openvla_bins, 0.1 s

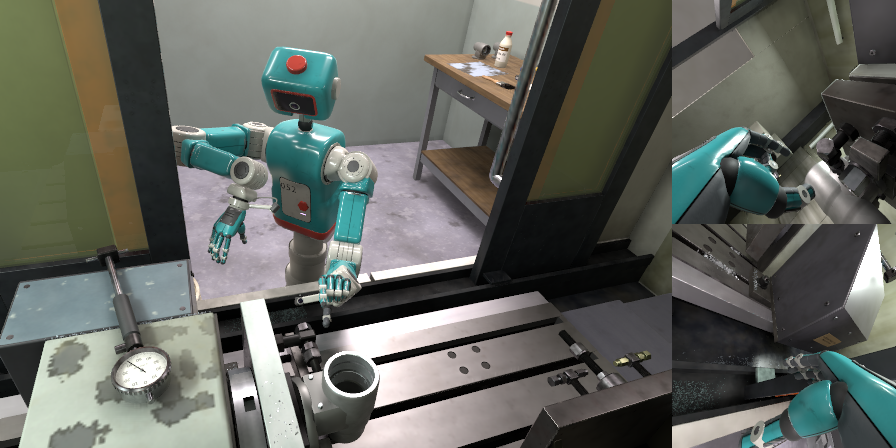R -214 55 931, -7 82 57, -45 48 -75, 63, tips 10 -8 81, 14 69 82, 3 70 83, -8 70 80, -19 69 68. L -16 131 671, -6 57 -82, 8 82 56, 21, tips 10 -9 82, 10 -51 83, 4 -28 48, -7 -27 43, -15 -27 38. Camera 1568, 7 -82 -57

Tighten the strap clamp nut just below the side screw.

128 128 128 128 128 128 255 128 128 128 128 128 128 128 128 128 128 128 128 128 128 128 130 129 128 130 117 159 83 128 128 128 128 128 128 128 128 128 128 128 128 128 128 128
